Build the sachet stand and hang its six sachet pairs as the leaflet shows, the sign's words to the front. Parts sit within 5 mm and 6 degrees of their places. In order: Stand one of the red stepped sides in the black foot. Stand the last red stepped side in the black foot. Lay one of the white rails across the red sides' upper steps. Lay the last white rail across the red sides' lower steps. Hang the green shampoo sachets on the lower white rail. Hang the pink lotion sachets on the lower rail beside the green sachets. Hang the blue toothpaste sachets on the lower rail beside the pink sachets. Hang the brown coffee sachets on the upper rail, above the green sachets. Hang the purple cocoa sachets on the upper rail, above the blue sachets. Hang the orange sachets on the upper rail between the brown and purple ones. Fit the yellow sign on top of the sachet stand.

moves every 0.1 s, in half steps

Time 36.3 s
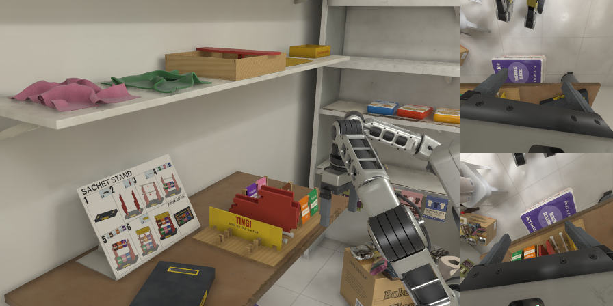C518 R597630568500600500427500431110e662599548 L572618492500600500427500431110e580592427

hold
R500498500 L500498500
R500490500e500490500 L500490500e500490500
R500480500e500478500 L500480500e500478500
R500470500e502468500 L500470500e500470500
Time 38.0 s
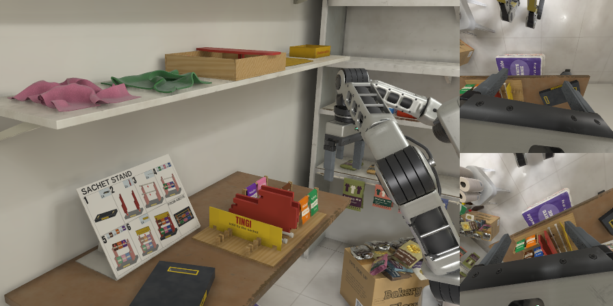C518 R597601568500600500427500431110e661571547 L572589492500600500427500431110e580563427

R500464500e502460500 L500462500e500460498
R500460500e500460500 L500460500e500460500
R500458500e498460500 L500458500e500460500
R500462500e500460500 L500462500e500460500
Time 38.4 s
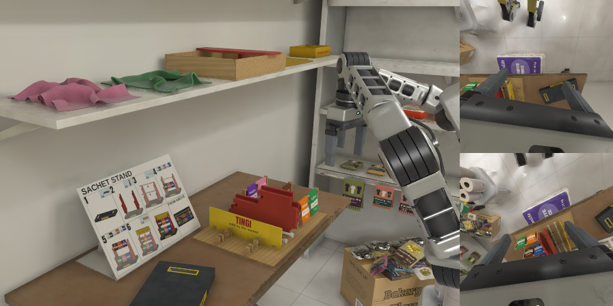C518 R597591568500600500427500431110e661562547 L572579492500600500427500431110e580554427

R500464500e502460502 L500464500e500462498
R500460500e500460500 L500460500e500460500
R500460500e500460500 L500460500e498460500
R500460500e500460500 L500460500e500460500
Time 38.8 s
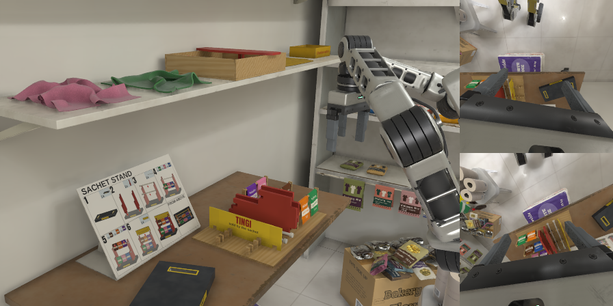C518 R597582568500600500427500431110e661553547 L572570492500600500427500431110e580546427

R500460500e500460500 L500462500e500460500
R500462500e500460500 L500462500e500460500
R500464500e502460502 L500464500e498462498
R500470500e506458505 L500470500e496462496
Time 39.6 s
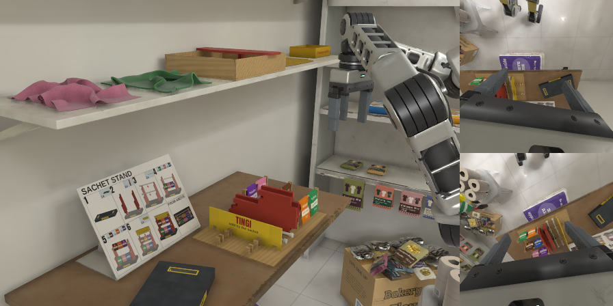C518 R597571568500600500427500431110e662540548 L572559492500600500427500431110e580533427

B500500501
R500498500 B497500509
B493500523
R498498496 B488500538
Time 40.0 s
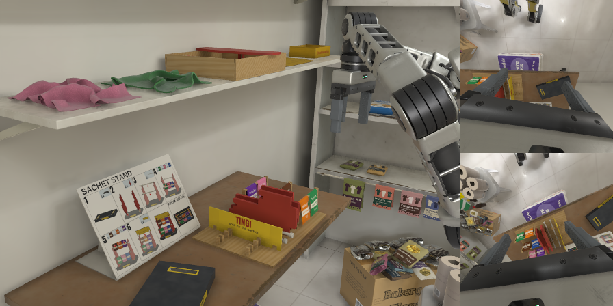C518 R593571563500600500430500428110e660540546 L572559486500600500431500428110e582533423

L501498494 B484499551
B480499561
B478499567
B478499570
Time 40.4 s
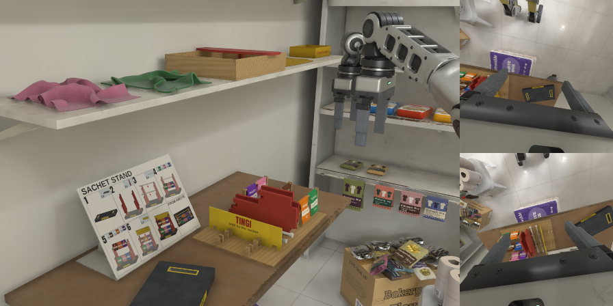C518 R583571540500600500445500416110e652540538 L577559461500600500446500416110e598533402

R500500498 L500500498 B479498569
B480498565
B482499557
B485500545
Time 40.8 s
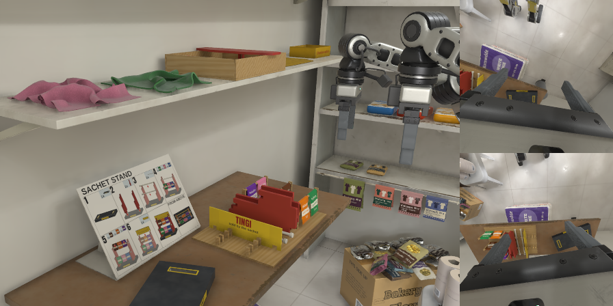C518 R578571519500600500461500408110e646540527 L586559440500600500461500408110e619533383

R500500502 B490500532
R500500504 L498500504 B495500517
R497500506 L497500506 B501500506
R497500506 L497500506 B510500504
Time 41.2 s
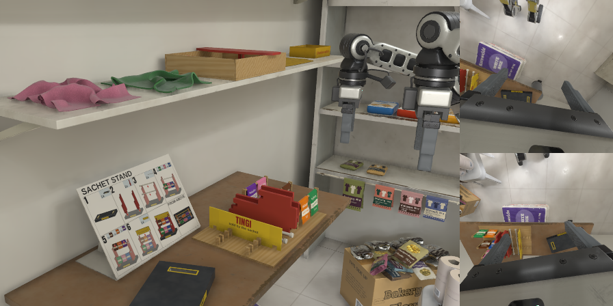C518 R576571512499600500467500406110e644540524 L589559433500600500467500406110e626533378

B522500510
B533500517
B542501522
R498502498 B549501526
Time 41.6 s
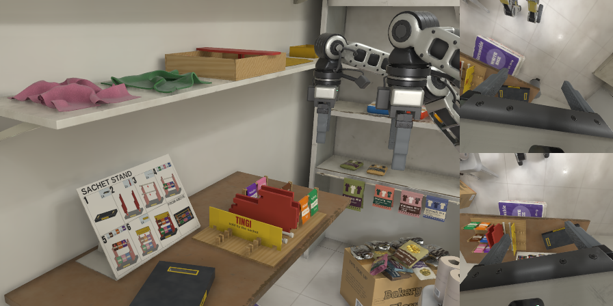C518 R559571511499600500472500404110e628540526 L575559433500600500472500404110e617533380

B556501529
B561502532
B564502534
L498502498 B565502535
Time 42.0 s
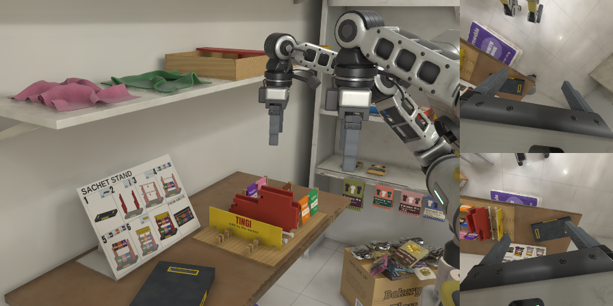C518 R528571505500600500482500402110e597540528 L552559430500600500482500402110e600533381

B565502534
R500500500 B563502532
B558502530
B551502527
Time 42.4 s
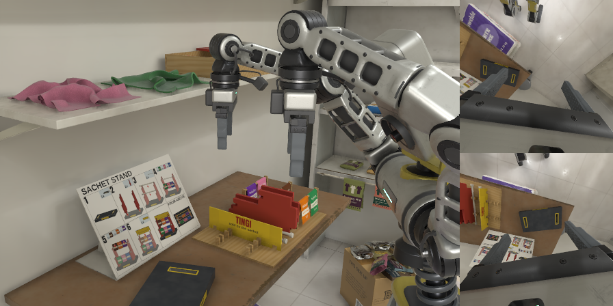C518 R497571497500600500491500400110e563540526 L529559424500600500492500400110e581533381

L504498498 B543501523
B535500519
R504498502 L502498502 B525500513
B514500507
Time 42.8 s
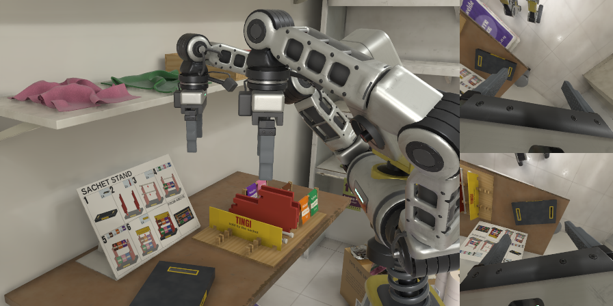C518 R483571492500600500496500400110e544540524 L518559421500600500496500400110e570533380

hold
hold
hold
L500500500
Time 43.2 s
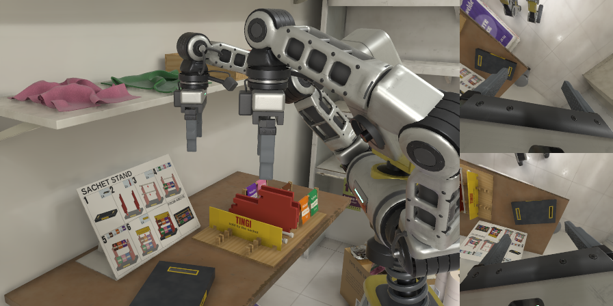C518 R483571492500600500497500400110e543540524 L518559421500600500497500400110e570533380

hold
hold
hold
R496518476488502497460
R493540447476504494460
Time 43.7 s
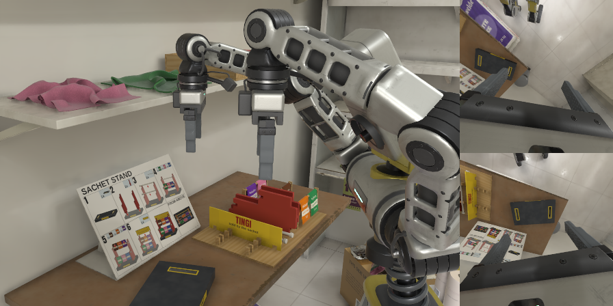C518 R482572490500600496496496400110e542541524 L518559421500600500497500400110e570533380

R496556419463508490460
R500560400451512485465
R506550390444520479500
R513536389442526474500
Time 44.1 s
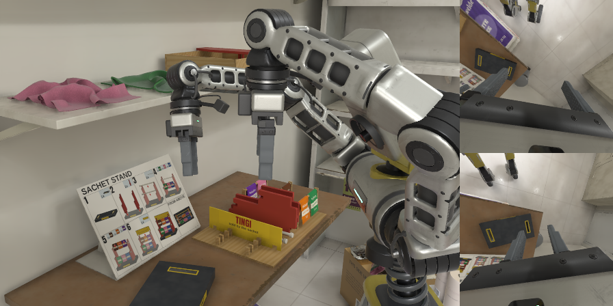C518 R482584469510592463484465408045e537547529 L518559421500600500497500400110e570533380

R514518399443530470500
R513502411445532465500e479530528
R507488426449534461500
R502480438454534459500
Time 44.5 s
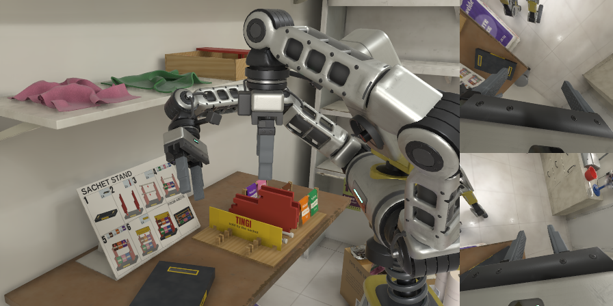C518 R485586449517567427452441435045e532553535 L518559421500600500497500400110e570533380

R495472451456536458500
R489468463458536456500
R484464476460536454500
R477462486462534452500e495522532
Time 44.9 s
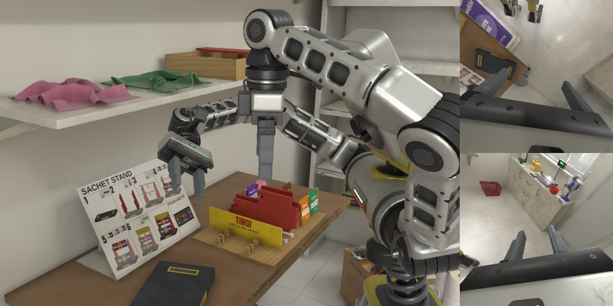C518 R483579441511535407420448471045e529560542 L518559421500600500497500400110e570533380

R470464497465534450500
R463468509467534449500
R458470518467532447500
R455474528467532447500
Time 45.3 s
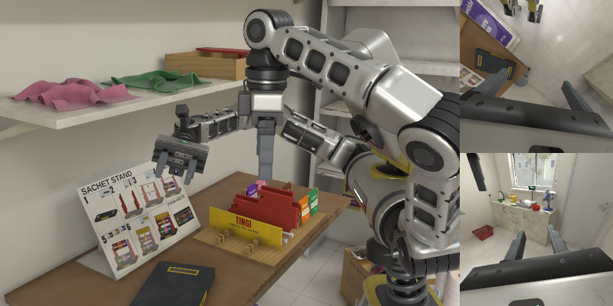C518 R475572442494508401402481504045e528565549 L518559421500600500497500400110e570533380

R452480536469532447500
R450484543471532447500
R447492551469530445500e507526537
R446500559469530445500
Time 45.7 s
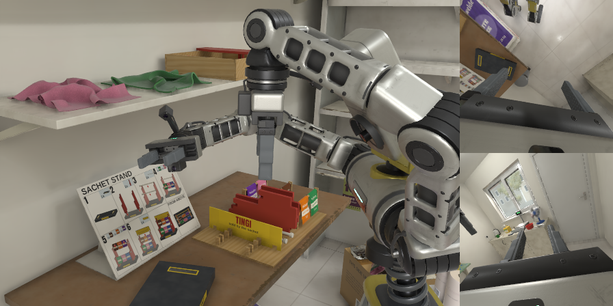C518 R465569450473494404405520525045e529572557 L518559421500600500497500400110e570533380

R447506567471530445500
R449512573471530445500
R450518580469530447500
R452526586469532447500
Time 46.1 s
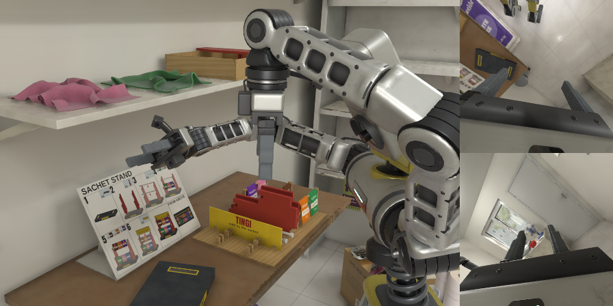C518 R454571465448490415431563535045e531580566 L518559421500600500497500400110e570533380

R455534590469532447500
R461540595469530447500
R468546599469532447500
R476550602469532447500
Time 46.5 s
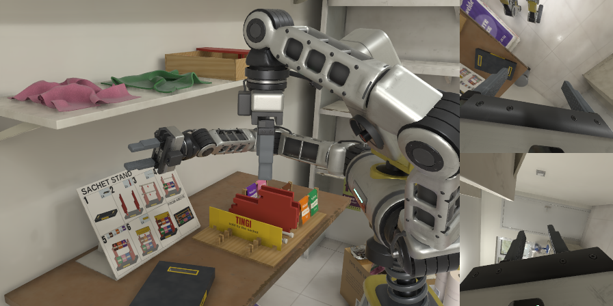C518 R445579485427498432472592528045e536594575 L518559421500600500497500400110e570533380

R482556607469534447500
R488560609469536449500
R497564610469536451500
R505566613469536451500
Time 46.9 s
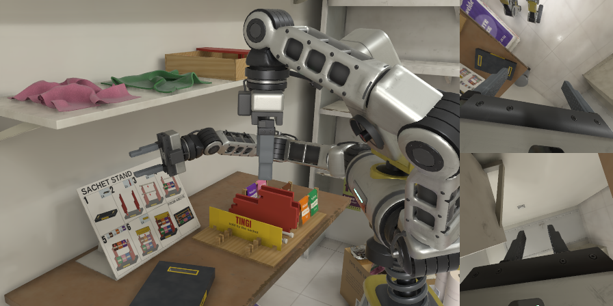C518 R442593512413519454520598502045e543601582 L518559421500600500497500400110e570533380

R517566614469538451500
R525566613468540453500
R536568612470542455500
R544566611472544457500
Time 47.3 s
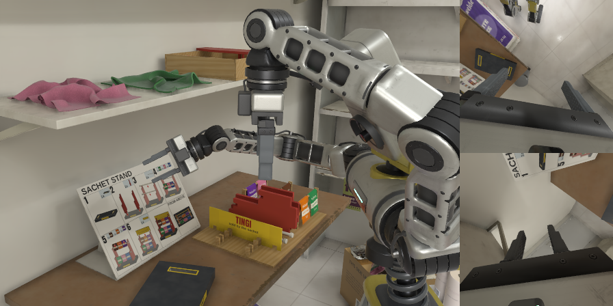C518 R446606534413539471547584474045e554603590 L518559421500600500497500400110e570533380

R552562607472544457500
R560560606472544459500
R569556603474546461500
R577552602476546461500
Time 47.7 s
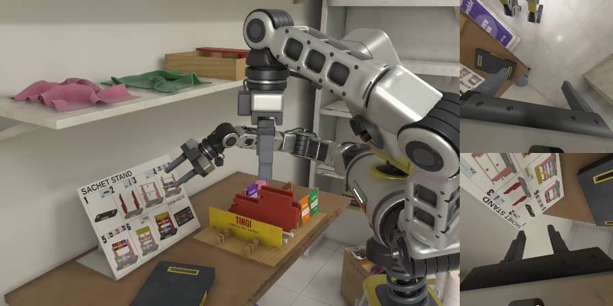C518 R460622561424564491554555436045e566601597 L518559421500600500497500400110e570533380

R583546596477548464500
R590542593479548466500
R596536588481550466500
R602530584481550466500
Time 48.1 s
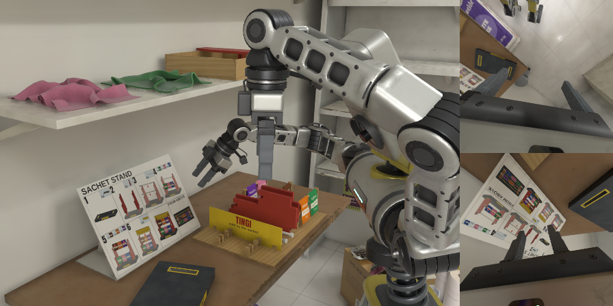C518 R477630580440580503540533414045e580598601 L518559421500600500497500400110e570533380

R607524579483552468500
R611520575485554470500
R616514569487554471500
R618506564487554471500
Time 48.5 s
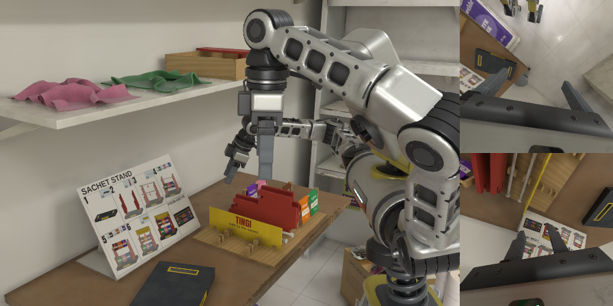C518 R505635599467594512502514401045e594593603 L518559421500600500497500400110e570533380

R621498558489554473500e562486498
R624494552491554473500e561484492
R623488542492554475500e559484490
R613484535494550475500e555480487
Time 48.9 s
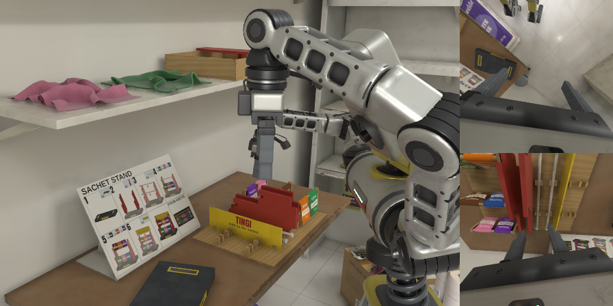C518 R529634609489598513468509406045e608589601 L518559421500600500497500400110e570533380

R590484525496540482500e543486488
R565486516497530486500
R533492507499516492500
hold
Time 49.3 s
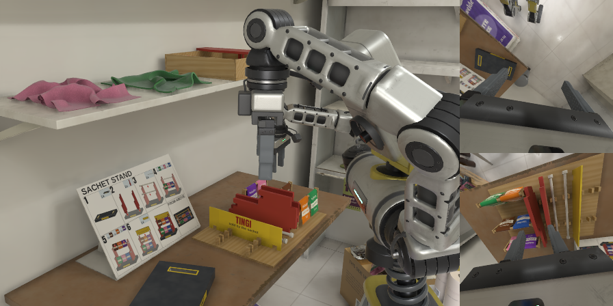C518 R547631614505599511444512418045e615586599 L518559421500600500497500400110e570533380

hold
hold
R500502500500500500491
R498502500
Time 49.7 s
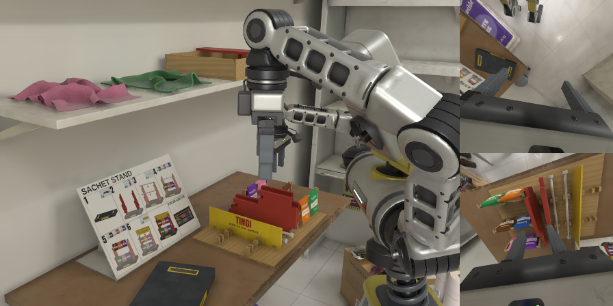C518 R547631614505599511444512418036e615586599 L518559421500600500497500400110e570533380

R496506500496498498500
R494512499492498497500
R494516499490500495500
R492518497488500495500
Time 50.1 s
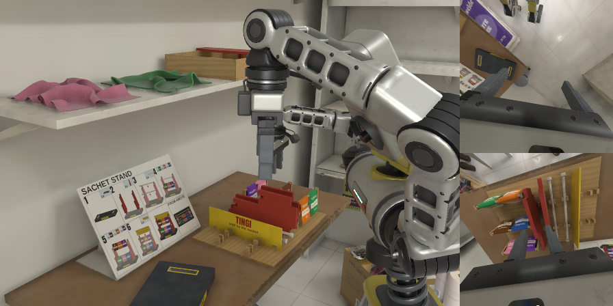C518 R546633614507599508445510417036e613587600 L518559421500600500497500400110e570533380

R488522497489500493500
R488524497487500493500
R486526497487500493500
R484528496489500493500
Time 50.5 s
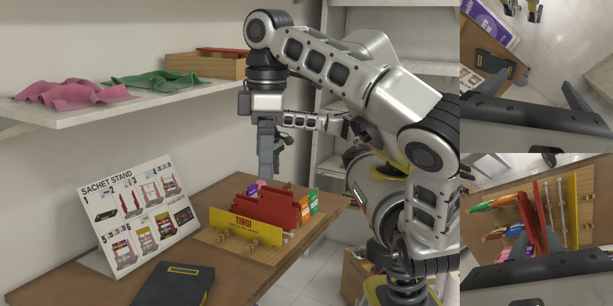C518 R543638613513599497445504416036e607588601 L518559421500600500497500400110e570533380

R484528498490500495500
R486528501490500495500
R486524501492500495500
R488520501
